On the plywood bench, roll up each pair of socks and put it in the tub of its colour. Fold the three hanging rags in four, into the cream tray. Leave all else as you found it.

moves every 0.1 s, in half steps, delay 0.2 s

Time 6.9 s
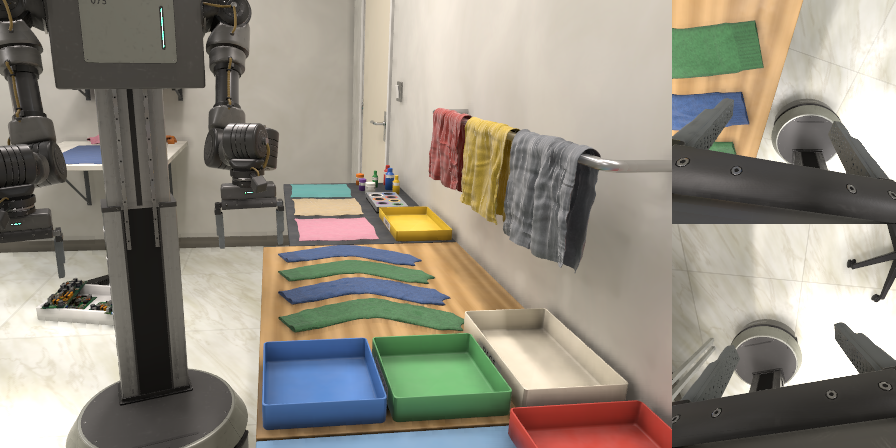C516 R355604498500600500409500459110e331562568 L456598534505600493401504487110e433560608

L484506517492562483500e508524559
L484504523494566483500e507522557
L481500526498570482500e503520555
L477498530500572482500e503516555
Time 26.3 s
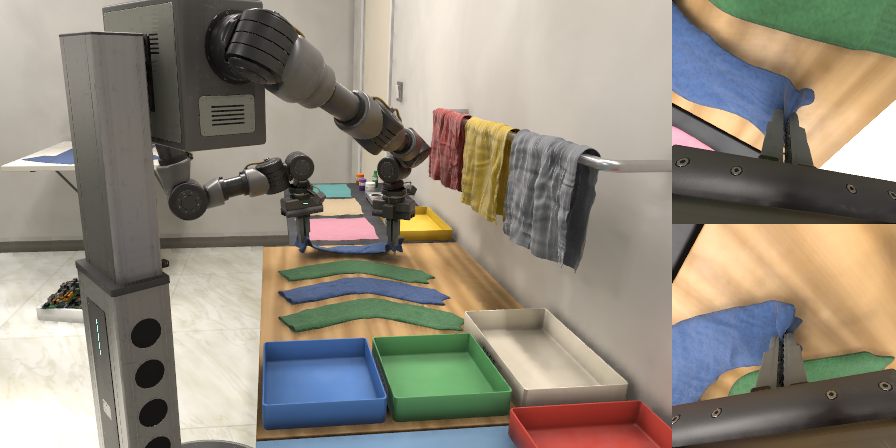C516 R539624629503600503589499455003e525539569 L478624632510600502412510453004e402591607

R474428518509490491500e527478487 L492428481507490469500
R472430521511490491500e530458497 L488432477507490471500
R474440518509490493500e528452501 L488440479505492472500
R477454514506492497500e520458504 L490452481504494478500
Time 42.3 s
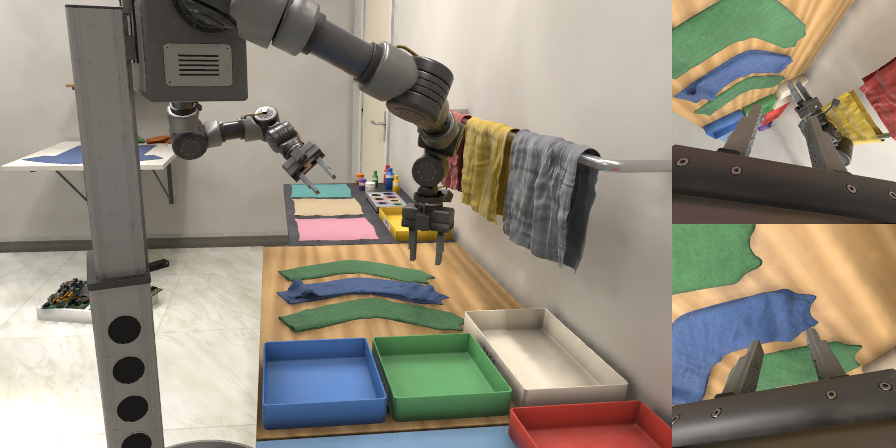C516 R550617563500600503592501461050e537518510 L493584626560550437573433516050e393557657

R402538575520456496500e456572498 L498500500
R387536584523452492500e444580497
R381528585525452490500e434588494
R377518583525454488500e423592489
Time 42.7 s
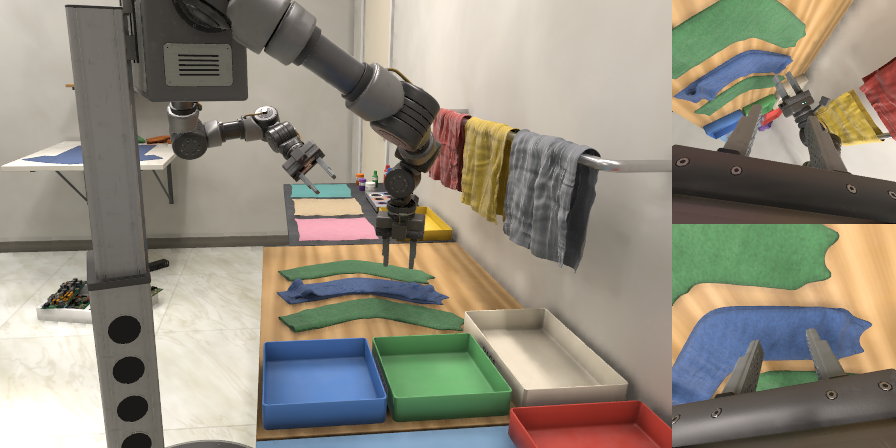C516 R535623575500599513599502484050e531527510 L493584626560550437573433516050e393557657

R378508579524456484500e411594485
R387496567520460482500e401592482
R399488550516466479500e392588477
R417484530510474481500e384582473
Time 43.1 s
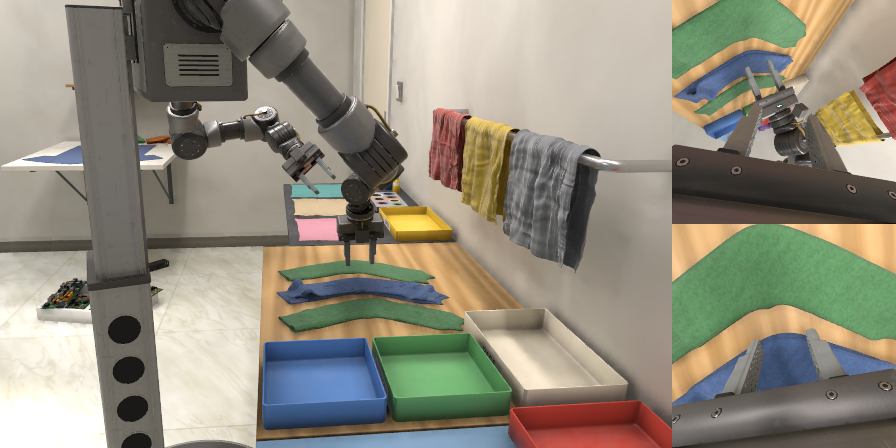C516 R510626592503595530598491517050e512548508 L493584626560550437573433516050e393557657

R429484505502480480500e376574470
R443486482494484483500e373564468
R452490457485486487500e373554466
R460496438481488492500e379542466
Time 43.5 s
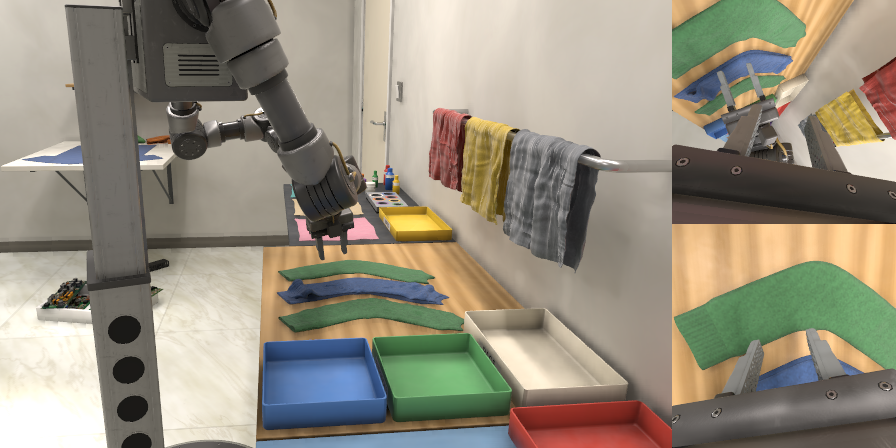C516 R497623595509594534593480530050e496560505 L493584626560550437573433516050e393557657

R461502422474490497500e385532467
R462504412472490503500e392522471
R463506408471490507500e404512473
R464508412473492509500e418508474
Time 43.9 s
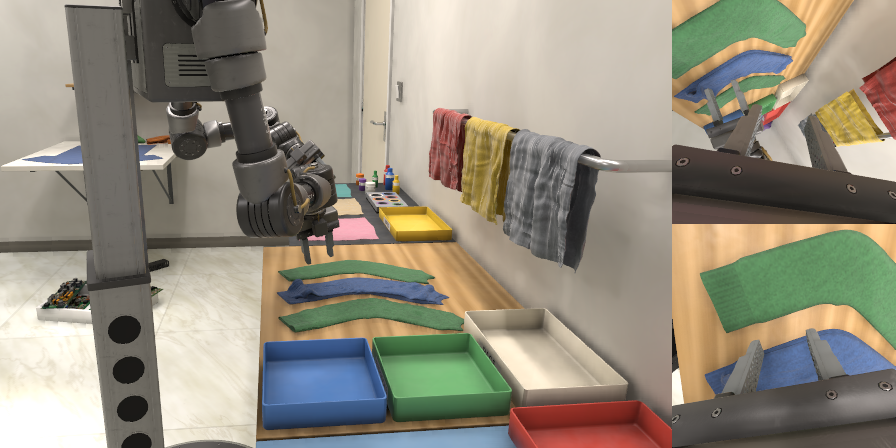C516 R488623581510598519590483541050e466569497 L493584626560550437573433516050e393557657

R465506422477494510500
R470504433481494510500
R479502450487494507500
R487502469491496505500
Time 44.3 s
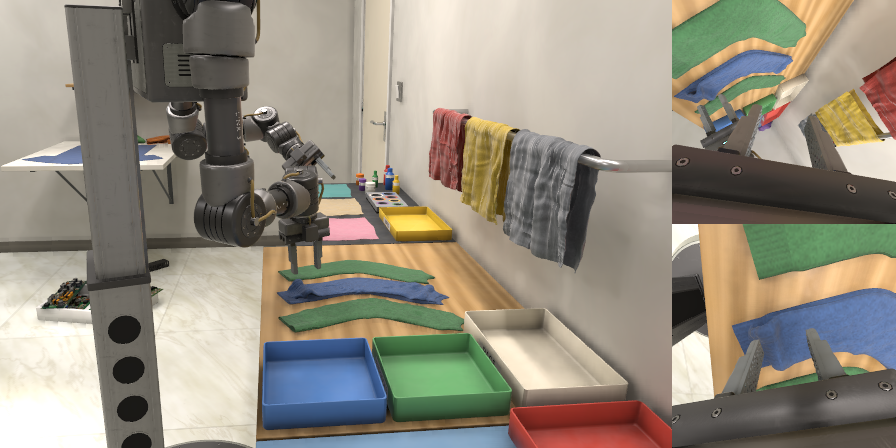C516 R482624565502600504588496546050e451570493 L493584626560550437573433516050e393557657

R493500487
hold
hold
hold
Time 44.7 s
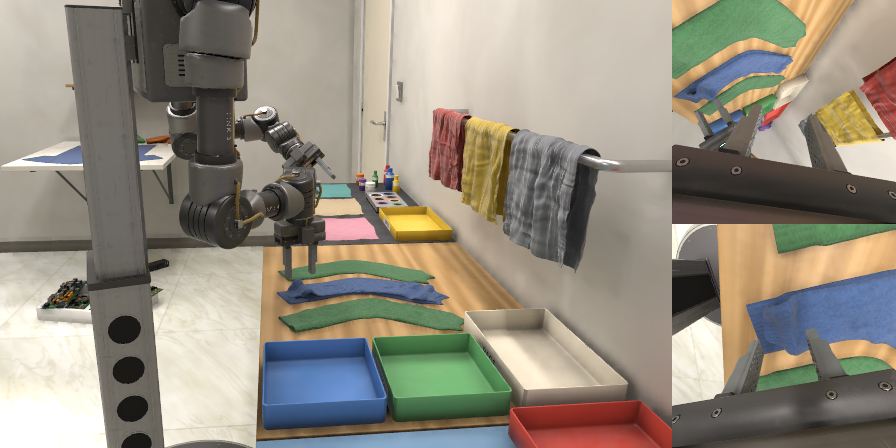C516 R480624561500600500588500548050e448570492 L493584626560550437573433516050e393557657

hold
R500510498500500500504
R500522498500500500511
R500538498
R500544500498500500514
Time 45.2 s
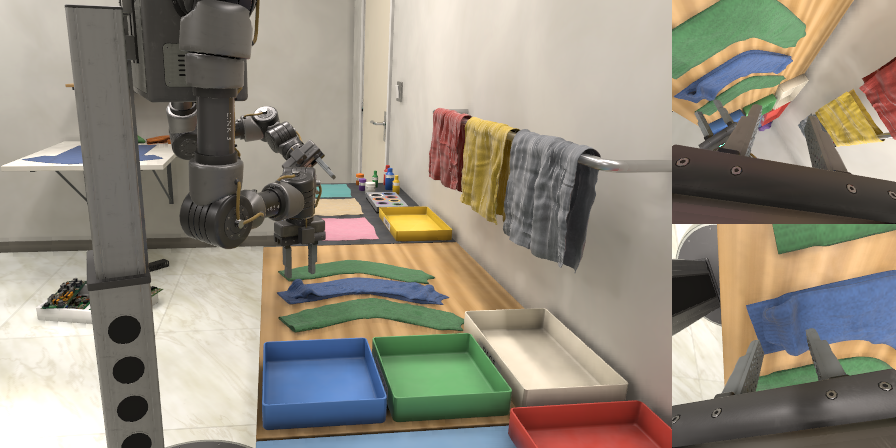C516 R480624561500600500588500548050e448570492 L493584626560550437573433516050e393557657

R500542498
R498532500
R498518500
hold
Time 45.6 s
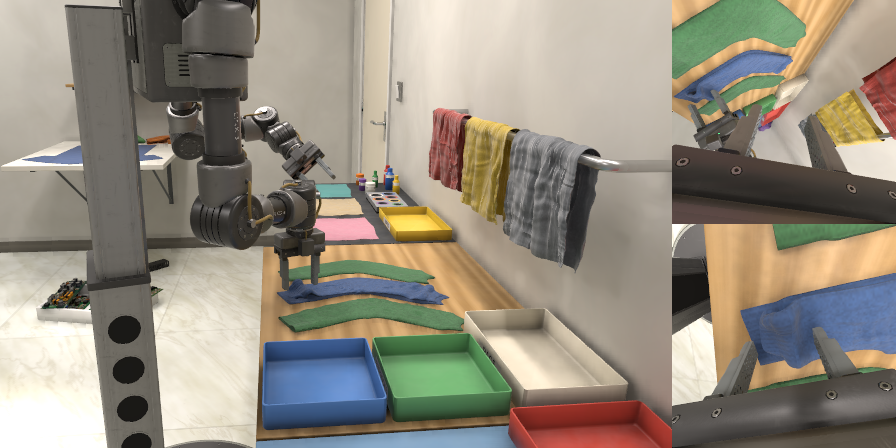C516 R480633561500600499588500548064e454571490 L493584626560550437573433516050e393557657

hold
hold
R500502500
R500504500
R500506498
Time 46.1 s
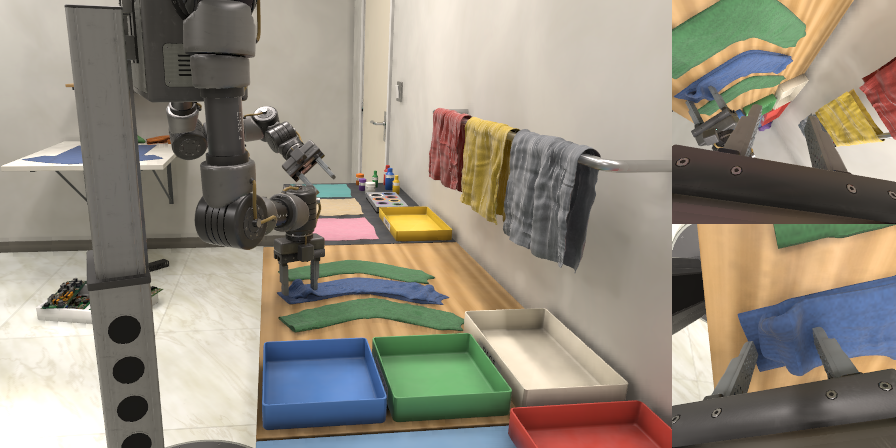C516 R479634561500600499588500548064e455571490 L493584626560550437573433516050e393557657

R500506498
R500506500
R500506500
R500506500
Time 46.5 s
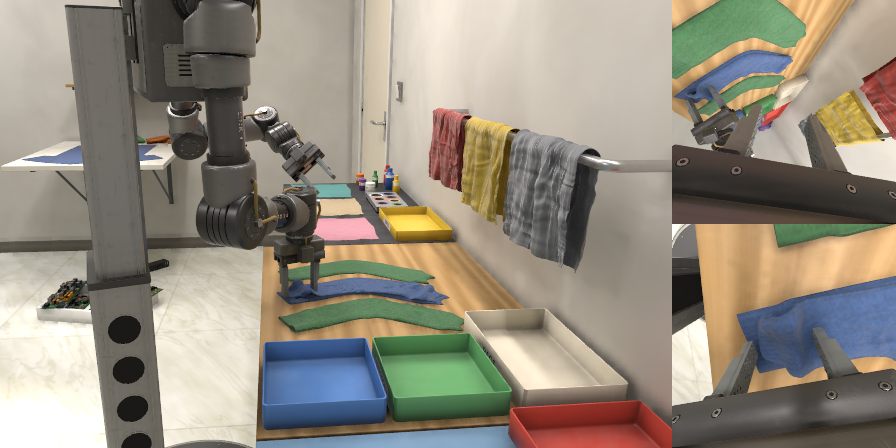C516 R479635561500600499588500548064e456571490 L493584626560550437573433516050e393557657

R500506500
R502506500500500500493
R504504502
R506504503500500500487
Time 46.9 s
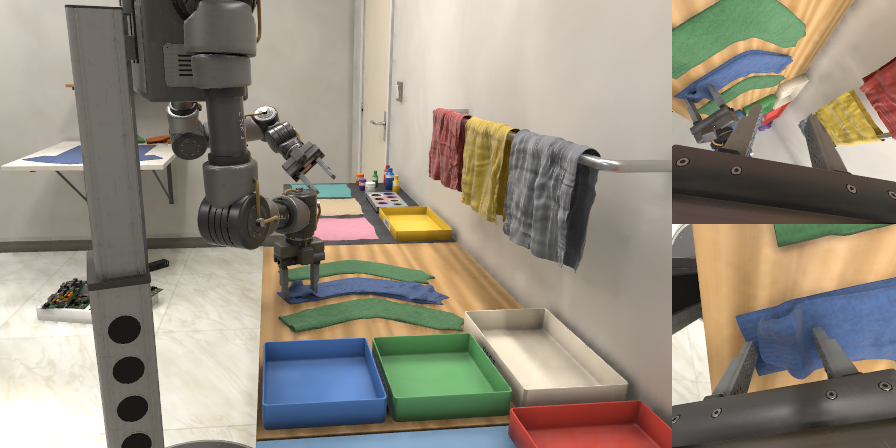C516 R479636561500600499588500548064e457571490 L493584626560550437573433516050e393557657

R506504503
R506504503500500500494
R506504503
R506506503500500502493
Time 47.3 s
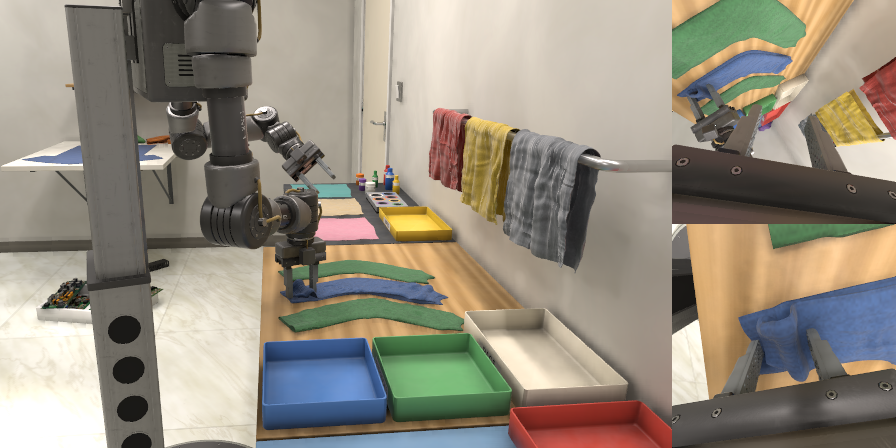C516 R481637561501600500588500548046e458570490 L493584626560550437573433516050e393557657

R508506503
R506506503500500502494
R506506503
R506504501498500500494
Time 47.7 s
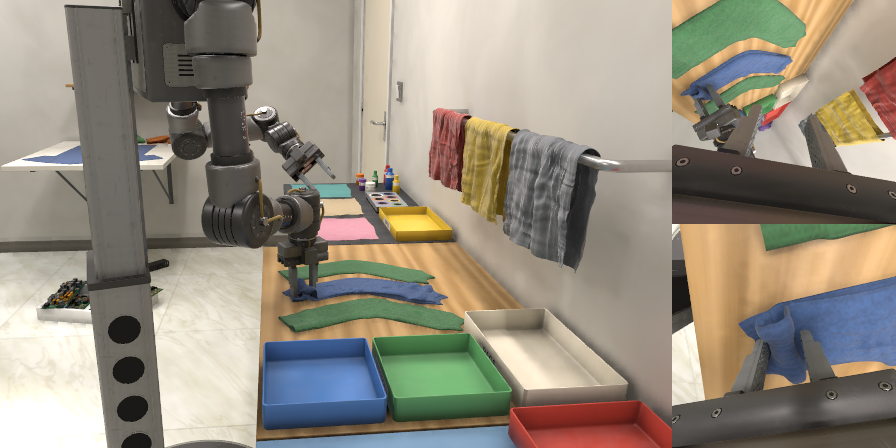C516 R482637562500600500588500548033e458570491 L493584626560550437573433516050e393557657

R508506503
R506506503498500502493
R508506503
R506504501500500502494
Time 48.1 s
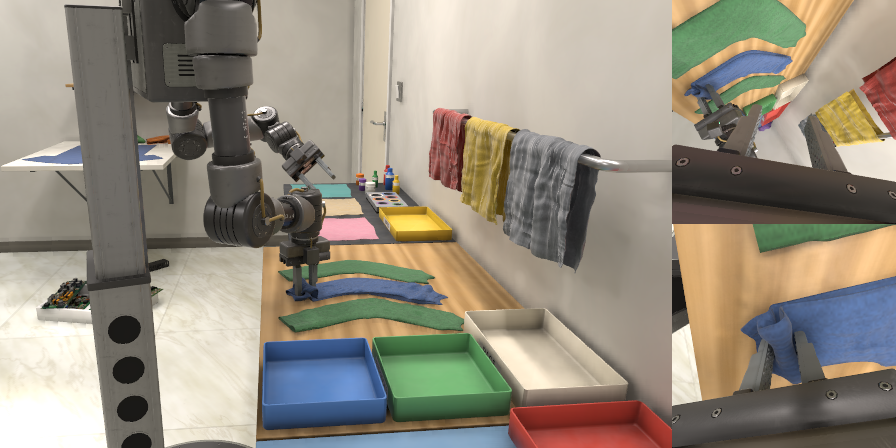C516 R483637563501600500588499548021e459570492 L493584626560550437573433516050e393557657

R508506501
R508506503500500500494
R508506503
R508506503
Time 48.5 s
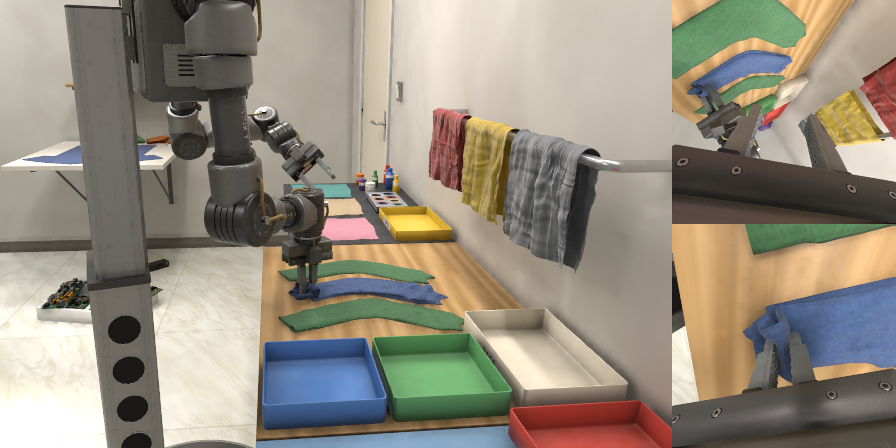C516 R484637563500600500588500548014e458570493 L493584626560550437573433516050e393557657

R508506503
R508506503
hold
hold
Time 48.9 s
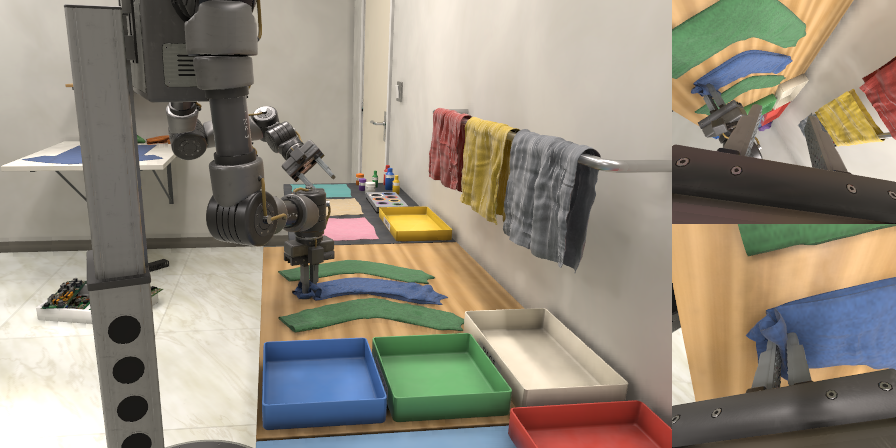C516 R485637564500600500588500548009e459570494 L493584626560550437573433516050e393557657

R502504498
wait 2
R500492498
R500476498
R502456502504500498500
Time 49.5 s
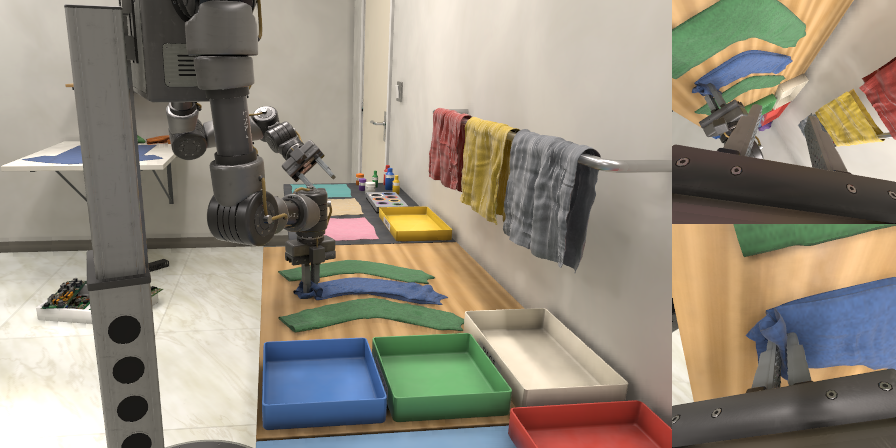C516 R486636564500600500588500548008e459570494 L493584626560550437573433516050e393557657

R506440505509500495500
R513432507513500491500
R519432508517500492500
R527434511519500492500
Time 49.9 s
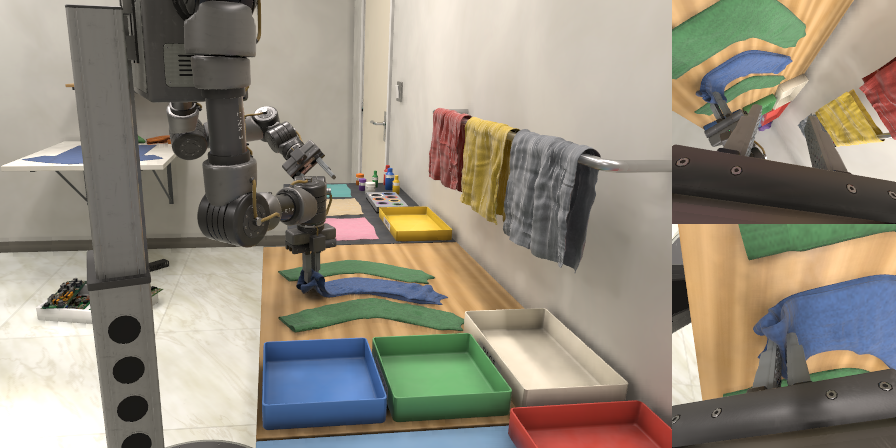C516 R487626565503600505588495548008e454571494 L493584626560550437573433516050e393557657

R529436511517500492500
R529434511517500490500
R527434509517502490500
R527434509517504490500
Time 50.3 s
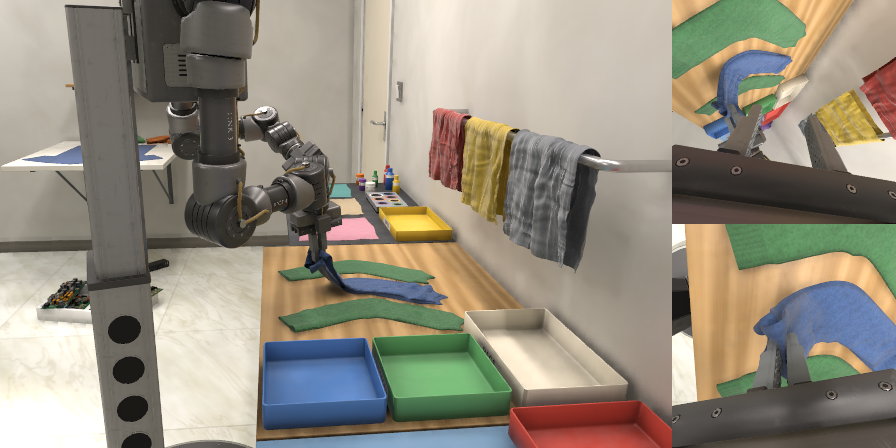C516 R492613567509598516587484547008e448570495 L493584626560550437573433516050e393557657

R527434507515506487500
R527432507515506485500
R527432507515506485500
R525432506515506485500
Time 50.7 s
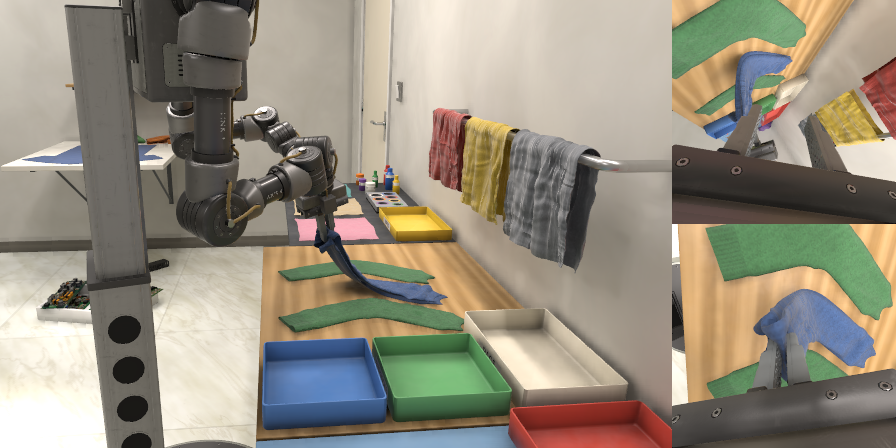C516 R497600568517595526587473542008e445570496 L493584626560550437573433516050e393557657

R525434506515506485500
R522442504513506487500
R516458504509504491500
R508476501
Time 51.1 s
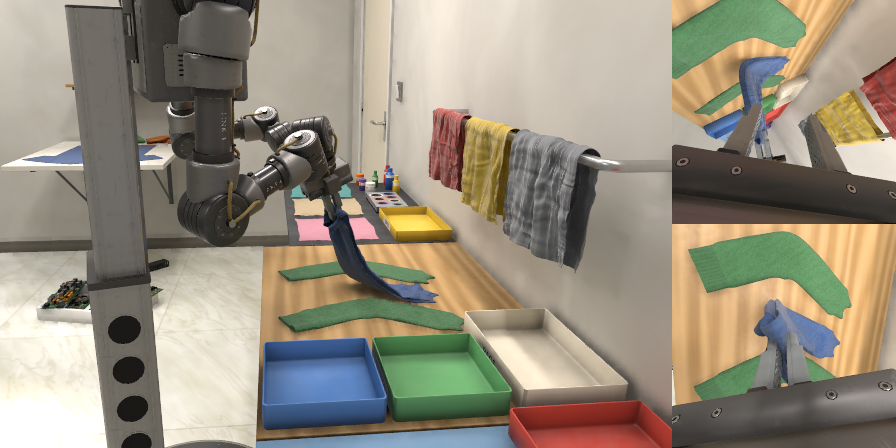C516 R502588569527590535585461535008e446570496 L493584626560550437573433516050e393557657

R504490500502500498500
hold
hold
hold
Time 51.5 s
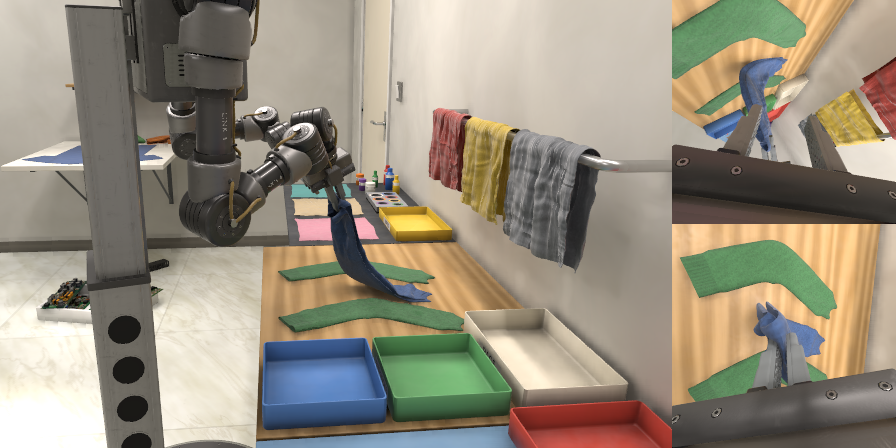C516 R503585569529589536585458534008e446570496 L493584626560550437573433516050e393557657

hold
R500500500500500500497
Re515502485
Re527502474
R502496500502500500500
R508484501506502501500e502500498
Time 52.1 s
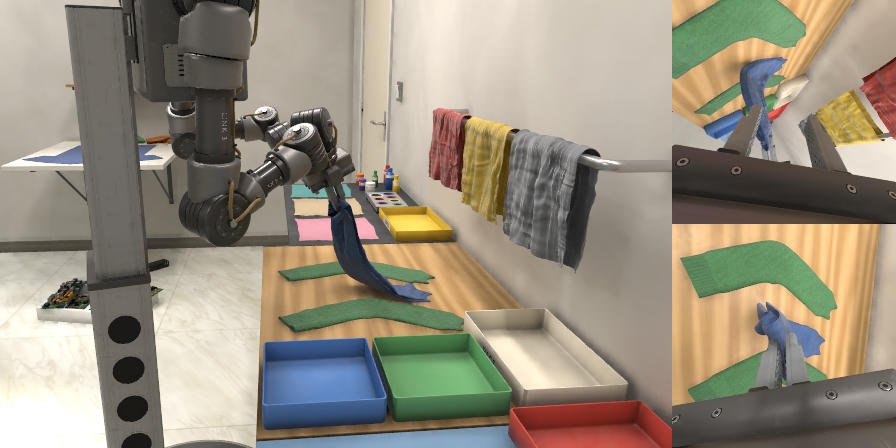C516 R503585569529589536585459534006e448570494 L493584626560550437573433516050e393557657

R514466501510506501497e486498519
R522446502514508499500e476496538
R526430504516510500500e471492555
R530424503518512500500e487494551
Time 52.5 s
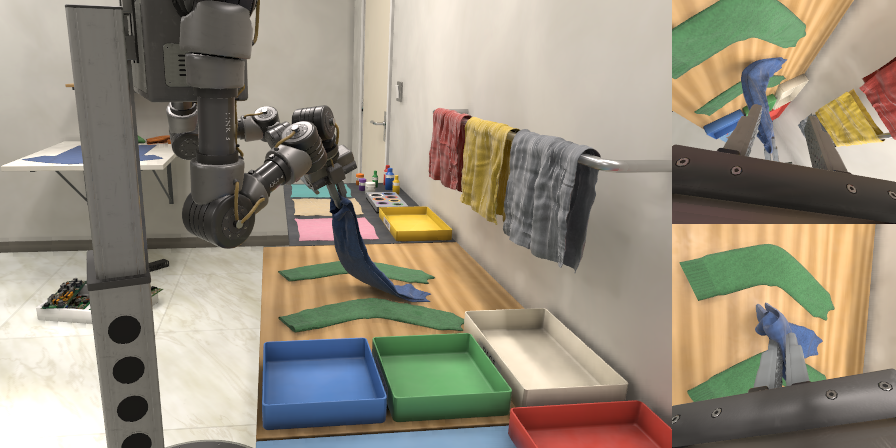C516 R505581569529587539585458530006e446570497 L493584625560550437573433516050e393557657

R532424503520512500500e515498532
R534426503522514498500e535502513
R532428505524514500500e535500513
R526436504526516503500e531500511
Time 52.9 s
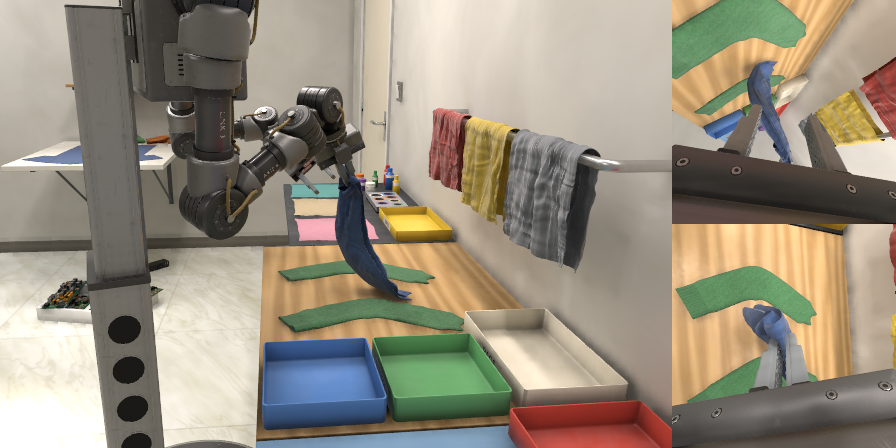C516 R511567570532582548587455518006e447569505 L493584626560550437573433516050e393557657

R522442506526518504500e531500507
R516452506523522510500e538500502
R514456505521524514500e538498506
R512462503521524516500e525496514
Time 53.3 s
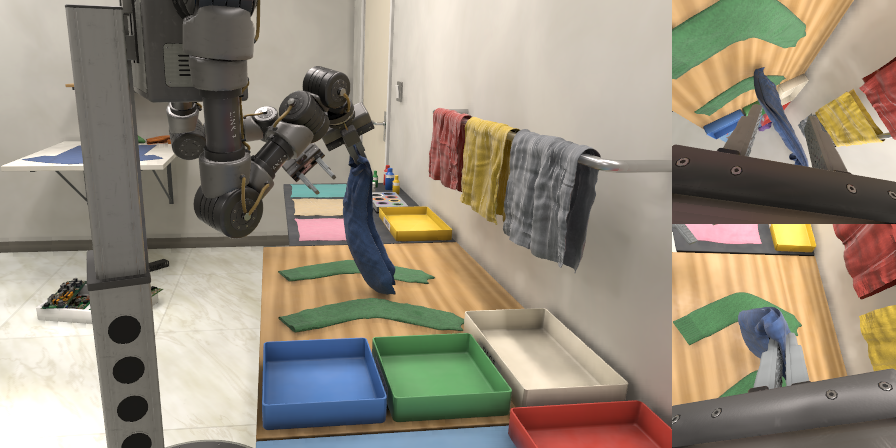C516 R515556571536575556589454504006e451569506 L493584626560550437573433516050e393557657

R512466505521522514500e516494518
R509468507519522514500e521496510
R509470507519522516500e528498505
R509472507521524516500
